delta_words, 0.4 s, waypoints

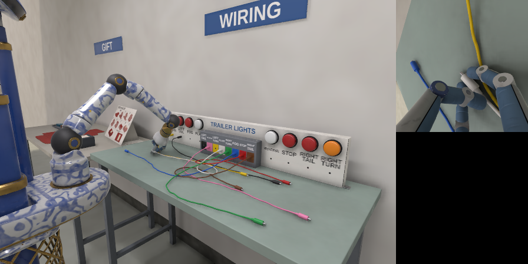R -262 407 1339, -52 74 43, 57 67 -47, 24, tips 0 26 112, 15 8 147, -15 9 147. Base. Camera 426, 0 22 98, 100 1 0

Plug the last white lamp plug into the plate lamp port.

R right 7 down 6 near 6 tipaway 0 open 5t500500499i501505501m498506501 B500500500
